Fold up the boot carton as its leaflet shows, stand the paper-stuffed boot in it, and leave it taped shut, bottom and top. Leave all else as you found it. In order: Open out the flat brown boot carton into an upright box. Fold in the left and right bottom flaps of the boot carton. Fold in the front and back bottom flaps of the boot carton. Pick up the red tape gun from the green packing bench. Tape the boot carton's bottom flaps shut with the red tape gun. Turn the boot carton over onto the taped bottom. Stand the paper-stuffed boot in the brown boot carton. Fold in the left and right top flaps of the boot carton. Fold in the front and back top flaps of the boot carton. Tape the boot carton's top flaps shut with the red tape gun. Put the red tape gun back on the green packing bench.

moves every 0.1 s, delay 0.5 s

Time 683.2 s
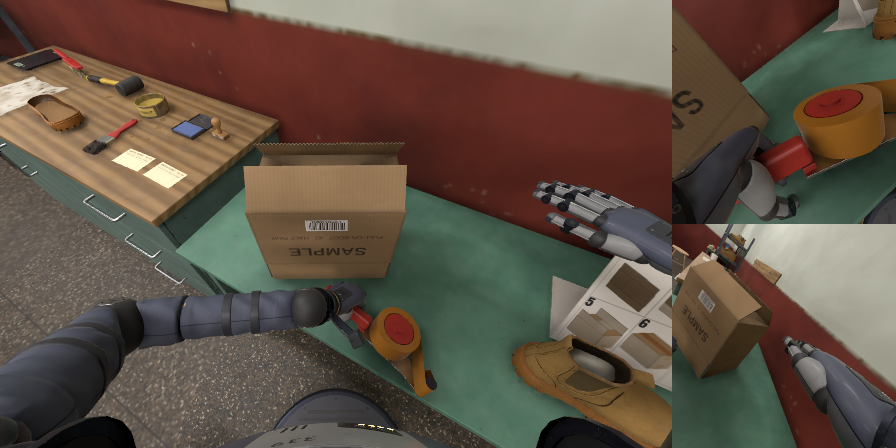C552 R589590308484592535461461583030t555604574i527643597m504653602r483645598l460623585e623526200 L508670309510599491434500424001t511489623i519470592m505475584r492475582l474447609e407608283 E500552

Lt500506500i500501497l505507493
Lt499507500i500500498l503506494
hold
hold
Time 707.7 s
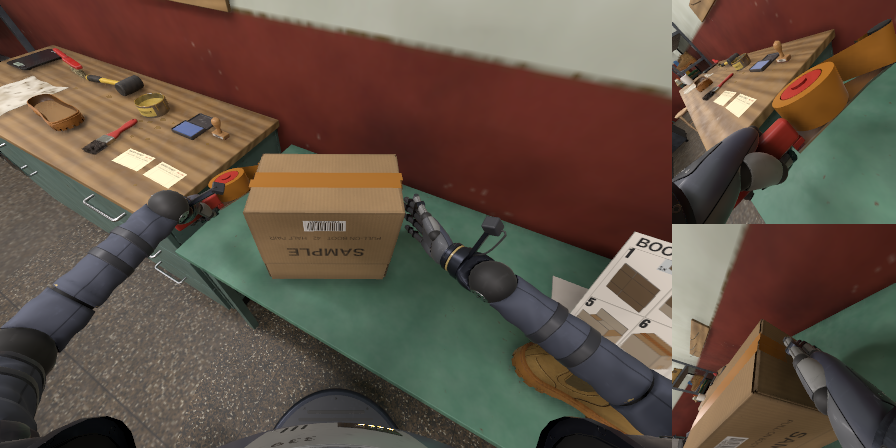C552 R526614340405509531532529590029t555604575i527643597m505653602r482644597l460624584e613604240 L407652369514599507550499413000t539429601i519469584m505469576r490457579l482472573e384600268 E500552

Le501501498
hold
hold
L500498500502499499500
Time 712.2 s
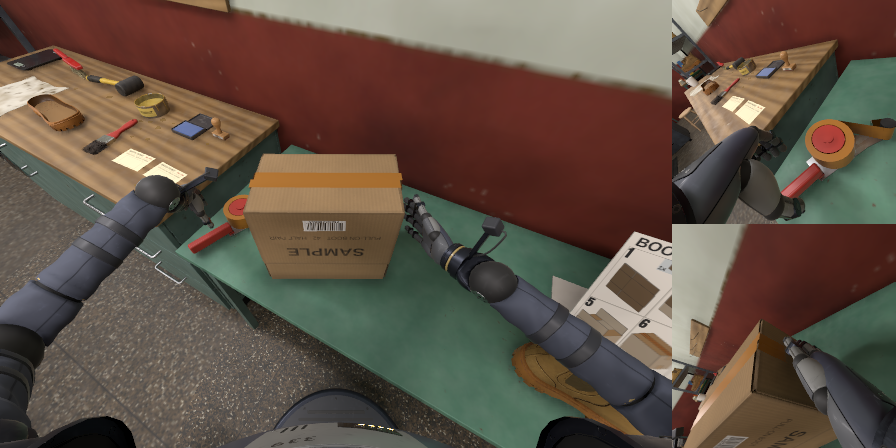C552 R527614340405510531532529590029t555604575i527643597m505653602r482644597l460624584e613604240 L407639369513599508550500414069t515495625i521411625m504411625r488410621l473410609e381597269 E500552

Lt548463491i502472492m500478501r499489499l498495498
Lt554438473i504460482m500458494r498472496l493484492
Lt529426457i504462478m500447478r496456483l490477487
Lt495435458i503479485m500466482r496460479l490474481
Lt483461473i502491492r498480487l493480482
Lt485483489i501496495m500492492r499491491l496488487
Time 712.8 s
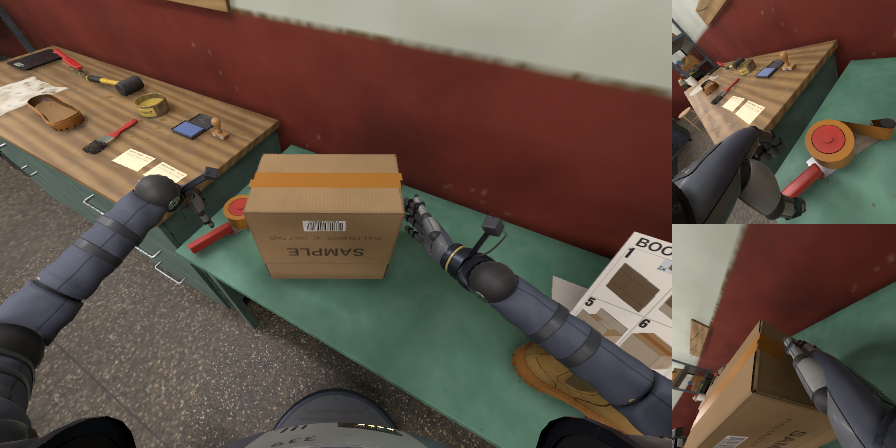C552 R527614340405510531532529590029t555604575i527643597m505653602r482644597l460624584e613604240 L407639369513599508550500414070t521493625i521407625m504409625r488410621l473410609e381597269 E500552

Lt491495498i501495494r499495495l498495494
L504498497501500496500
L517491489504500486500l500498498
L528484481506500476500
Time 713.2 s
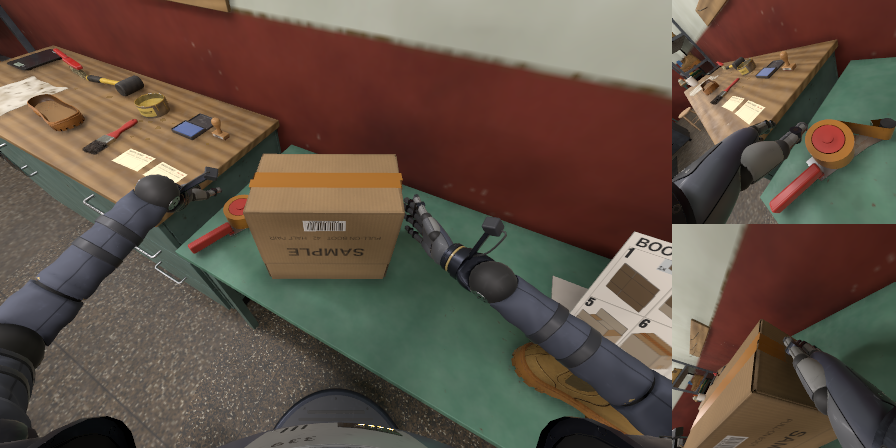C552 R527614340405510531532529590029t555604575i527643597m505653602r482644597l460624584e613604240 L407639369513599507550500414040t573414585i526362604m504354610r484366607l464388597e381597269 E500552

L533482477507500472500
L534482477507499471500
L535483478507499470500
L535484479507500470500
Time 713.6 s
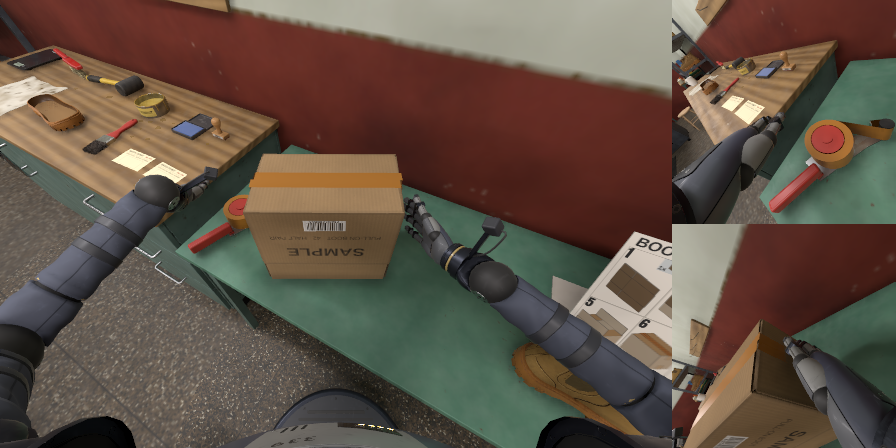C552 R527614340405510531532529590029t555604575i527643597m505653602r482644597l460624584e613604240 L408639369516598508550499414029t556396574i527357597m504347602r482355598l460379588e381597269 E500552

L535484478507500471500e499507471
L536484478507500471500
L536485478507500471500
L537485478507500470500
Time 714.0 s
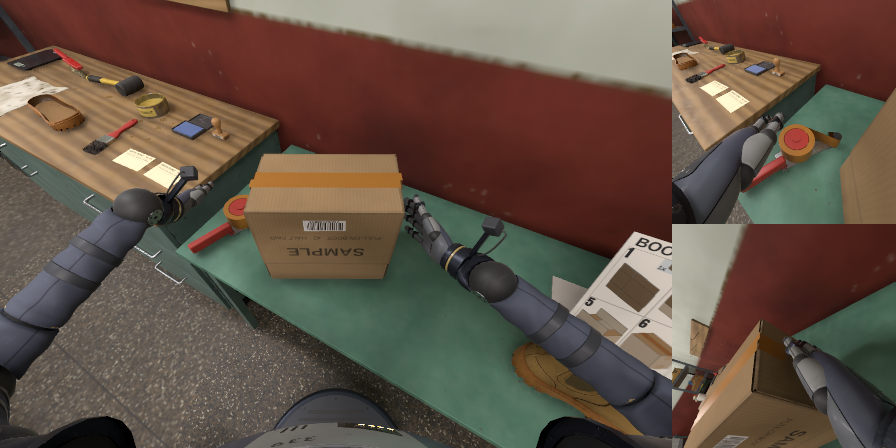C552 R527614340405510531532529590029t555604575i527643597m505653602r482644597l460624584e613604240 L422631360550585517549489413030t555396574i527357597m504346602r482355598l461377585e377598257 E500552

L537485479506500470500
L532487482506500474500
L518493489504500486500
L505498496501500495500
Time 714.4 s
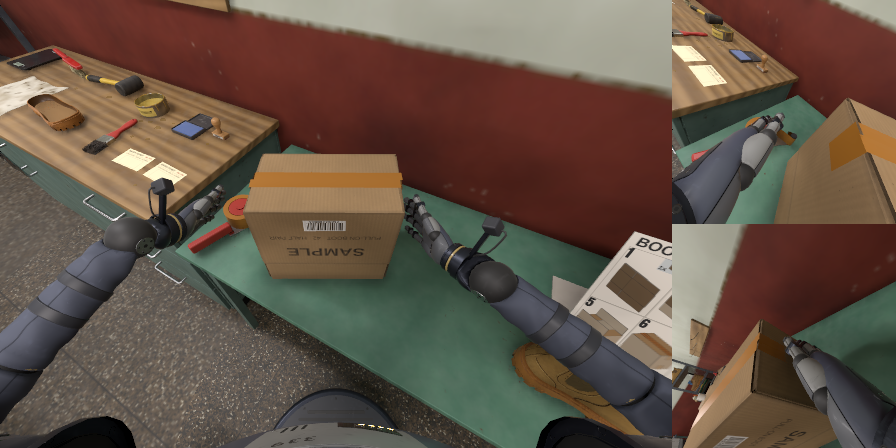C552 R527614340405510531532529590029t555604575i527643597m505653602r482644597l460624584e613604240 L439623351581554525542478412030t555396574i527357597m504346602r482355598l461377585e377602244 E500552

L500500500
hold
hold
hold
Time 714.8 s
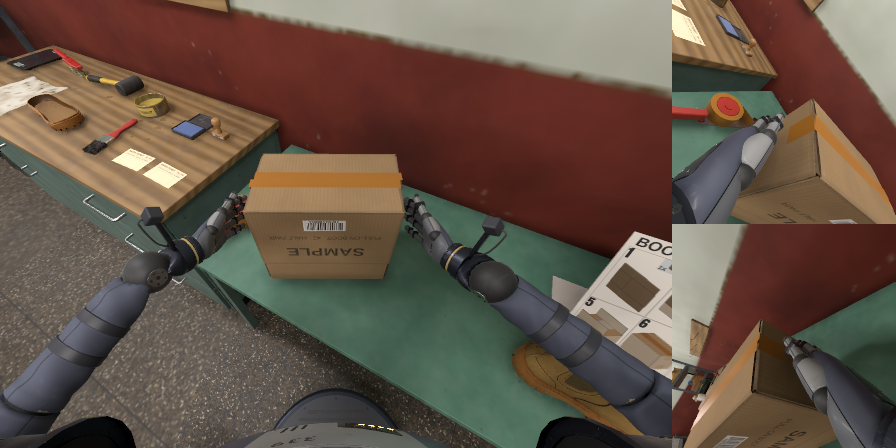C552 R527614340405510531532529590029t555604575i527643597m505653602r482644597l460624584e613604240 L454615342595514528531471409030t555396574i527357597m504346602r482355598l461377585e383609234 E500552

hold
hold
R492500501 L508500500
R484500501 L518500500
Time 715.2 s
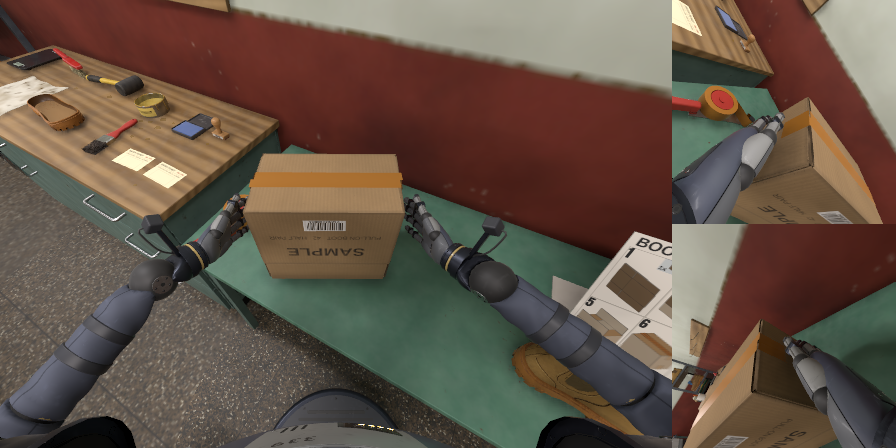C552 R527614340405510531532529590029t555604575i527643597m505653602r482644597l460624584e613604240 L456614341596509528530470409030t555396574i527357597m504346602r482355598l461377585e384610233 E500552

R480499502 L522500501
R482497503498500500500 L521497502498499500500
R489484506491500500500 L514484505491500500500
R493470508483499501500i500498502m500499502r500501500e513478538 L509470508483501500500l500502502
R495469511477498501500m500496506r500499502e516470547 L506469511477502499500i500502503m501505505r501504504l500502502
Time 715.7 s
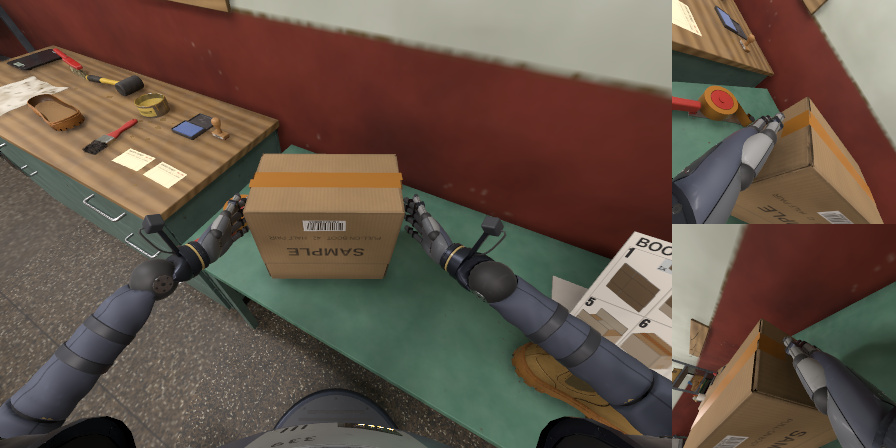C552 R525614340405510531532529590029t555604575i527643597m505653602r482644597l460624584e612605241 L457614341596509528530471409030t555396574i527357597m504346602r482355598l461377585e385611233 E500552

R497477513475497501500i501496505m500494508r501497504e510471546 L506476513475502499500m501505506
R497482513474497502500i501496505m500495507r501495507e503475544 L505482514474503499500i500503504m501505506r501504504l500501500
R497483514473497502500i501495506m500495507 L505484515473503498500m501504505
R497486515473497502500i500495506m500494507r500494507 L506486516473503498500i500503504m501505506
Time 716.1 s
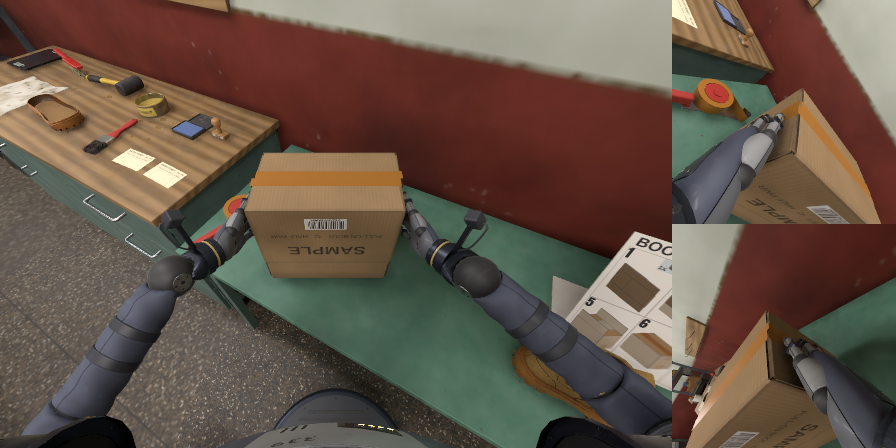C552 R520612342406512532534534588033t555604575i526646593m504657597r482647594l460624584e608609245 L464612343595512530532466412033t555396574i527354594m504343598r482352594l460376584e395618235 E500552

R497488517473497502500i500494506 L507488517473502498500i500504504m501506507
R496491518473497503500i500494507m500494507r500494506 L507491518473502498500i500503504
R496494518473498503500m500493507 L507495518473502497500i500503504m501507508
R496498518474498503500m500492508 L507499518474502497500i500504505m501508509r500504505l499501501
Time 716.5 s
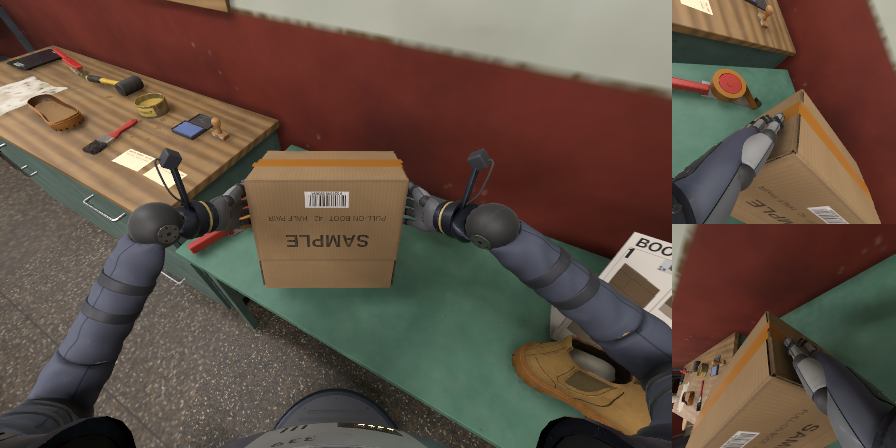C552 R520602347406522527535563570033t555604575i527647593m504658597r482648594l460624584e612598263 L464602348594522525533438429032t555396574i527355595m504344598r482353595l460377585e394615255 E500552

R496502517475498504500i500495506m500492508 L508503517474502497500i500505506
R495512517476499504500i500495506 L508512516475502496500i499506506m501508509e518481530
R495522516477499504500r501496505 L508522516477502496500m500509509r500505506e513481524
R494532514478499504500m500492508 L507532515479501496500i499505505m500509510r500505506l500500501e515487519
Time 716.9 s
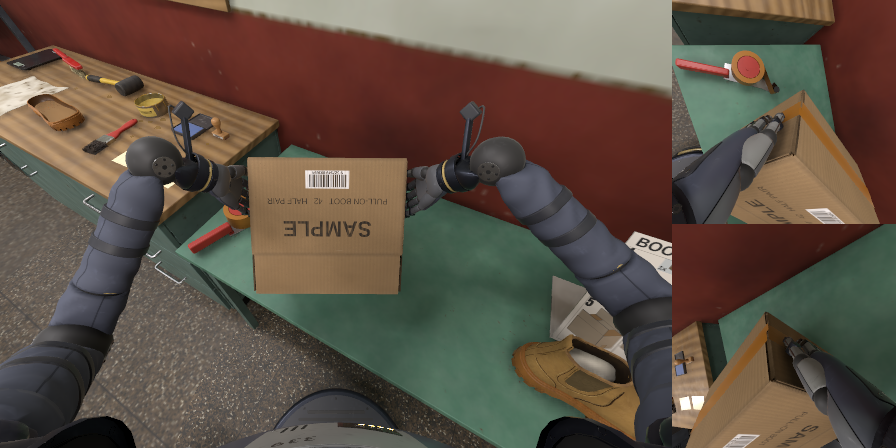C552 R521598355406531516535585540031t555604575i527644595m505656599r482646596l460624584e607591280 L465598355594531515534415459032t555396574i527355595m504344599r483353595l460377584e397606277 E500552

R493537512481500504500i500495505m499492509 L507537513481500496500r500505506
R493535509486500504500m499492509 L507535509486500496500i500504504l501499500
R494529506491500504500 L508529505491499496500m500509509
R494524503494501504500m499491509 L508524503494499496500
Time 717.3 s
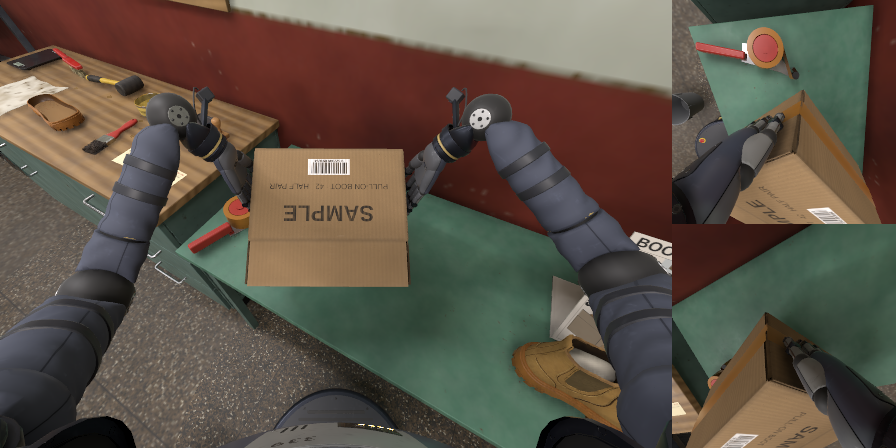C552 R522601362406534504534594506030t555604575i527644596m505655600r482645597l460624584e597586293 L465601362594534502534406494031t555396574i527356596m505345600r483354596l460378585e404597292 E500552

R493520501496501504500m499491509r500496504 L507521502496499496500m500509509
R492519501497501504500i500495505m499491510 L507519502498499496500i499504504m500509509
R492519502497501505500r500496504 L507519501498499496500
R493520502 L507519501498499496500i499504505m500509510
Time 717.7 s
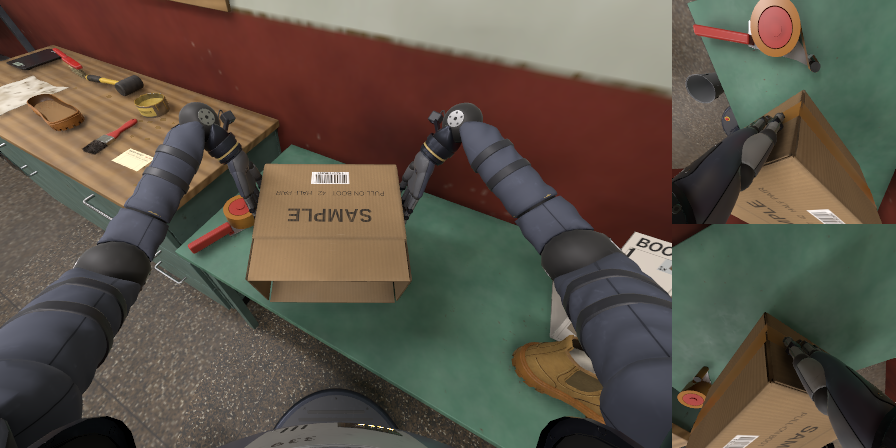C552 R523615367406534494535592480030t555604575i527644597m505654600r483645597l460624584e587586299 L465615368594534492535408520030t555396574i527356597m504346601r482355597l460377585e410592299 E500552

R495518501498502504500i500495505 L505517502498499495500i500503504
R504510499499502504500i500495506 L496510501500498495500i499504505
R513503497503501504500m499491509r500497503 L487503498504498496500i499504504m501509509
R513502491513501503500i500498503 L487501491513499497500r500503503
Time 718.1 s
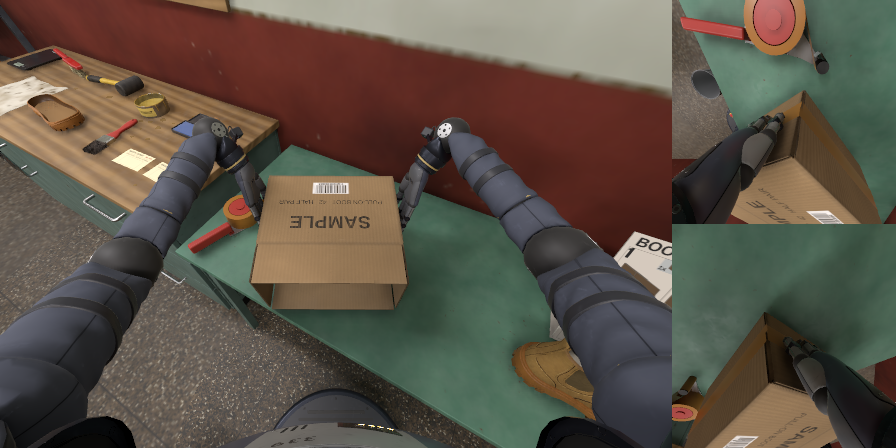C552 R523625368406534491535590474030t555604575i527643597m505654601r483645598l460624584e582587301 L466625369594534489535410526030t555396574i527357597m504346601r482355597l460377585e414592301 E500552

R507502485522501502500i500502498r500503497 L492502484521499498500i501498497m500507506r500498498
R503503480527501502500i500504495m500504497e543520456 L497503479527499498500i501496496m500495495r500497496
R502503478530501501500i500504495m501507493r500503497 L499503478530500499500m499492492r500497496
R501504477532500501500m501506493 L499504477532500499500i500498498m499492492
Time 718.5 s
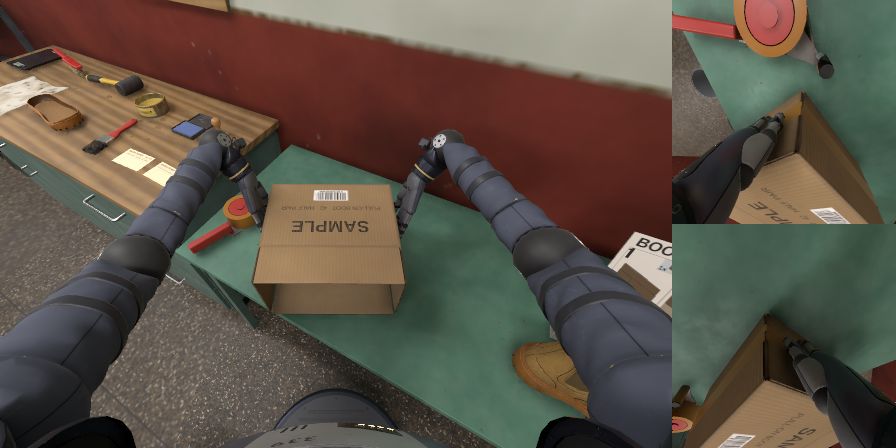C552 R524632369406533490534589471028t555604575i527641599m504652604r482643600l460624584e579588302 L464632369594532488534410528028t555396574i527358599m504348604r482357599l460377585e416592302 E500552

R500504477532500501500m501504494 L500504478532500499500m500496495r500499499e475520443
R500504478532500500500m500504496 L500504478532500499500m500498498
R500504478532500500500 L500504478532500499500
R500504478532500501500m500503496 L500504477532500499500
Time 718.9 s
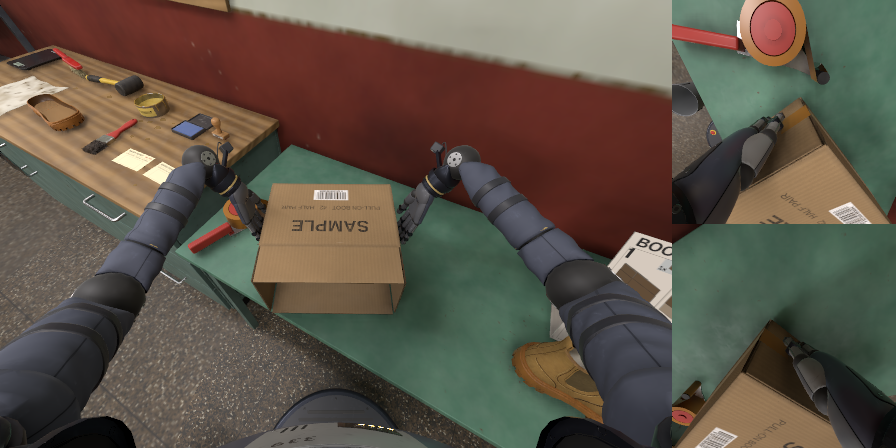C552 R527633364405532500532595497025t555604575i527641600m504647609r483644599l460624584e593595289 L461633364595532498532405503024t555396574i527358599m505355611r483357600l460377585e405603287 E500552

R500505478532500501500 L499505478532500499500
R500505478532500501500m500500499 L500505478532500499500
R500506478532500501500 L500506479532500499500
R497505482528501501500 L503505482528499499500e490494474
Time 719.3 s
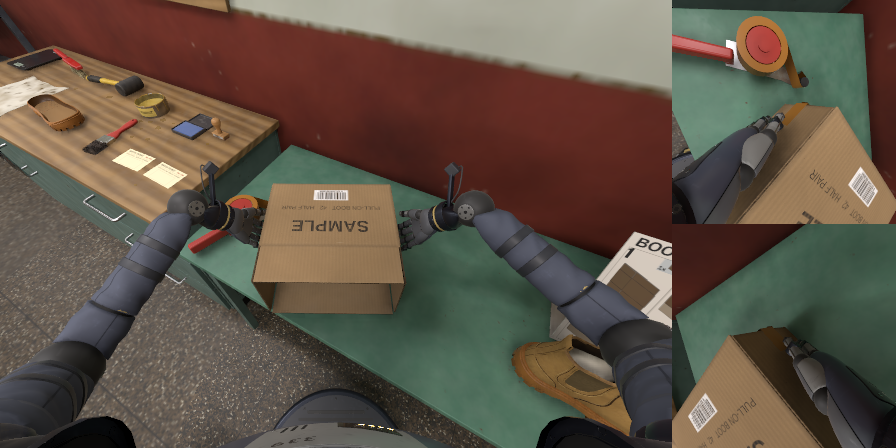C552 R527635355405529514532585541029t555604575i527643597m505652605r483645598l460624584e606601268 L461635356595529512531414459030t555396574i527357597m504347602r483355598l460377585e394612264 E500552

R493505487521501501500 L506505486521499499500e485489492
R487504493512501500500 L512504493513499499500
R482502498 L517502499
R486487502497500501500 L516487502496500499500
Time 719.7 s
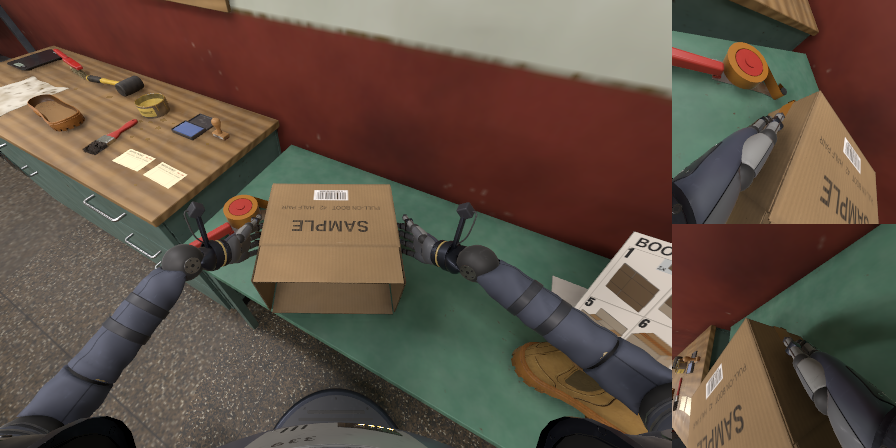C552 R527637346405519525532557576030t555604575i527643597m504654601r483645598l460624584e610606249 L461637346595519523530443424030t555396574i527356597m504346602r483355598l460377585e391616242 E500552

R492469504490499501500m500499502 L510469503489501499500
R494460507484499502500m500496506e509491522 L507460506483502500500m500504505
R494462510479498502500m501495507r500496505e512487534 L506462511479502499500t502500500i501503504m501505506
R495467514476497502500i500497504m501494507e512484543 L505468515476502499500i501504505m501506506r500503504
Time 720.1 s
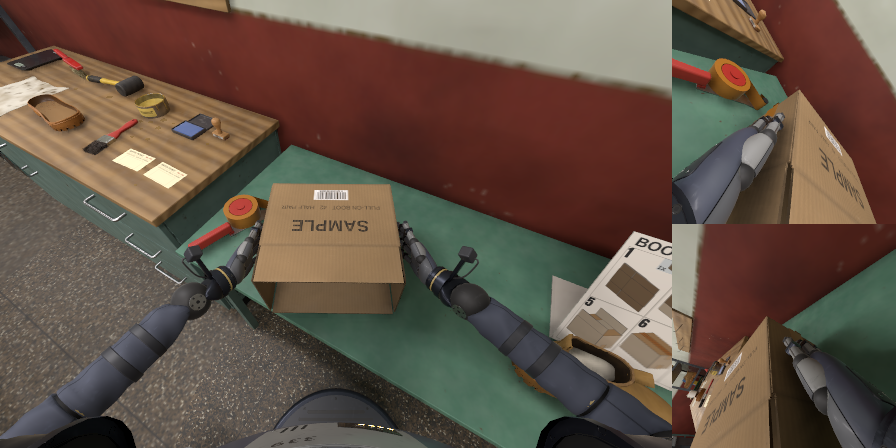C552 R524638340405511530532530590030t555604575i527643597m504653601r483645598l460624584e604613237 L463638340595510528530470409030t555396574i527356597m504346602r483355598l460377585e388614235 E500552

R496472516474497502500m501493508r501495506e509482549 L505473516473502499500t499500500i500505506m500506507r500504505
R496477516473497502500i501496505r501494507 L506478516472503498500t499500500i500505506m500506507
R496482515472497502500i501495505m501493508r501494507 L507483516473503498500i500506507m500505506r500504505
R496487516472497502500i501495505m501493508r501493508 L507487517473503498500m500506507r500505505
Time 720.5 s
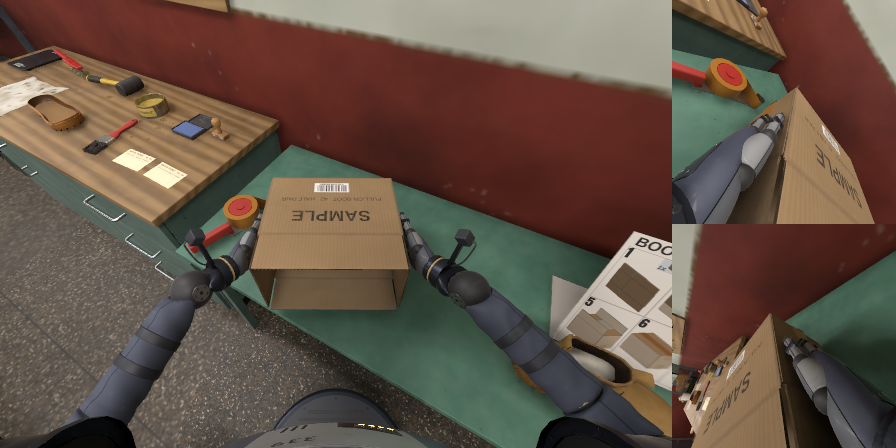C552 R522628342406515531535541585033t555604575i526646593m504658597r482648593l460625584e602615239 L466628342595514529532459414033t555396574i526354593m504343598r482353595l460377585e401622232 E500552

R495490517473497503500i500496505m500492509r500493508 L507491518472502498500i500506507m500507508
R495494518473497503500i500496505r500493508 L507494519472502498500i500507507r500505505
R495497518472498503500m500492509r500493508 L508497519472502497500i500507507m500508508
R495501518473498504500 L508501519473502497500i500507507m500508508r500505506
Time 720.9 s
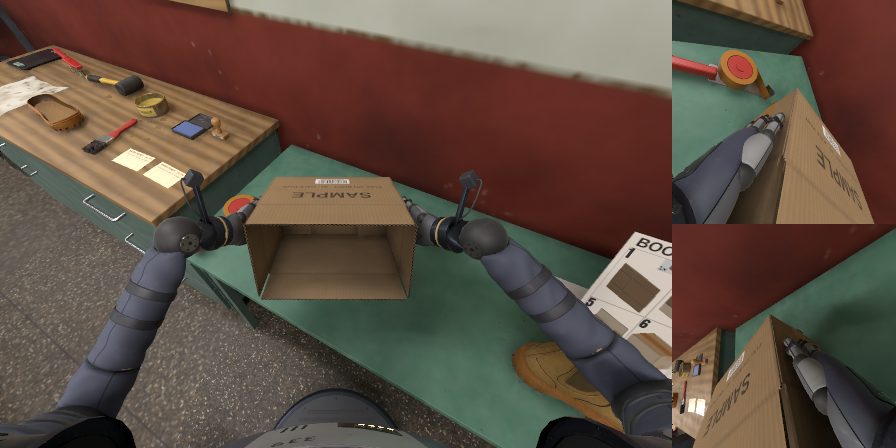C552 R523617348406524525535569564032t555604575i527645595m504656598r482647594l460625584e605608256 L467617348594524522533431436032t555396574i527354594m504344598r482353595l460377585e401620252 E500552

R495505518473498504500m500492509r500493507 L508505518473502497500i500507507m500508508
R494510518473499504500 L509511518473501496500i500507508
R493515517474499504500m500492509r500493507 L509517517474501496500m500506507e518474534
R493518513480500505500 L508519513479500496500e514477526
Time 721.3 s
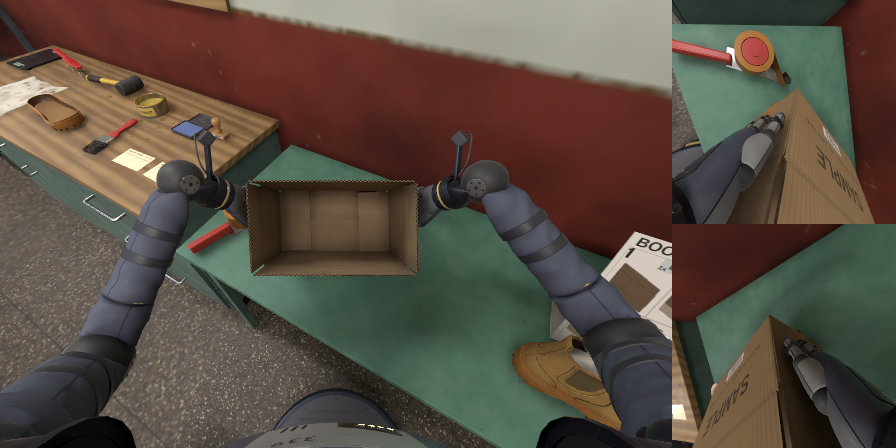C552 R524614355406532514535588532031t555604575i527644597m504655600r482646596l460625584e601602275 L467614356594532512534412468031t556396574i527355595m504345600r482355596l460377585e404613274 E500552

R492518508486500505500 L507518509486500496500i500506507m500507508r500503504
R492517504491500504500m500492508 L508518504491500496500m500508509
R493516503494501504500r500493508 L507517502493499497500r500503503
R501509502497501504500 L500510502r499503503
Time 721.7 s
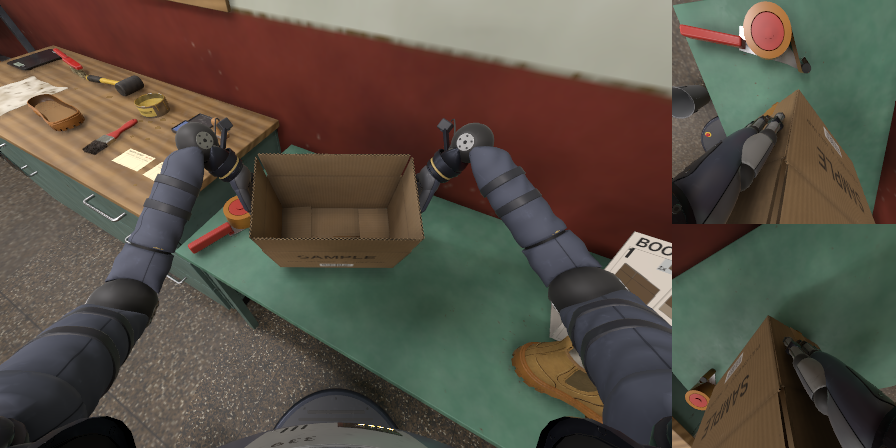C552 R525617363406535500535594495030t555604575i527643597m504654601r482645597l460625584e591595291 L467617363594534498534406504030t556396574i527357597m504346601r482356598l460377585e412603291 E500552

R510499500i500497503m500491509 L489499501499499496500i499506507r499502502
R512481497503501504500 L487482497503499496500i499506506r500502502
R507462494507501503500i500502498r501495505 L492462494508499497500i499502501m500505505r500499498e475500490
R503450492510501501500i500503497m500496503r500504495 L497450492510499499500i500498498m500497496r500498497e467492491
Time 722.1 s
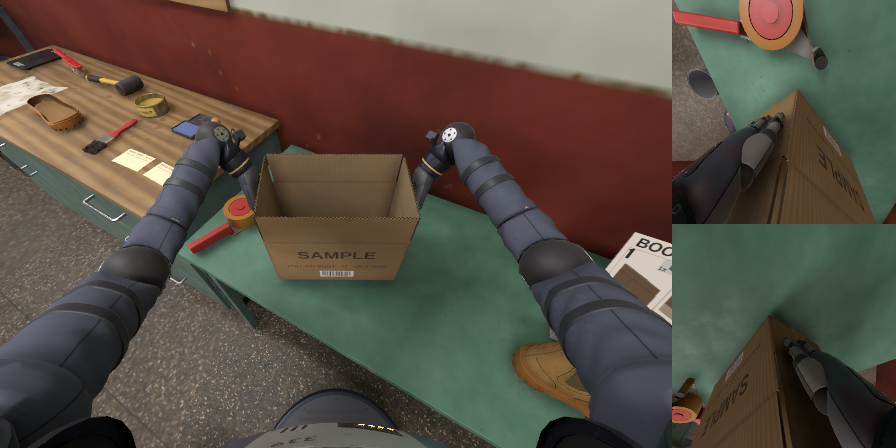C552 R525626367406533492535590474030t555604575i527643597m504654601r482645597l460625584e581591299 L468626367594533490534410525031t556396574i527356596m505346601r483355598l460377585e417595300 E500552

R502447491511501501500i500503497m500502498 L498448490510500499500i500494494m500494493r500497497e470488494
R502449491512500501500m500504497r500506493 L498450491511500499500i500495494m500493493e472485494
R502451491512499501500m500507493r500504496 L498451492513500499500e474485494
R502453490514499500500m500505494r500502498 L497453490514500499500e478489493
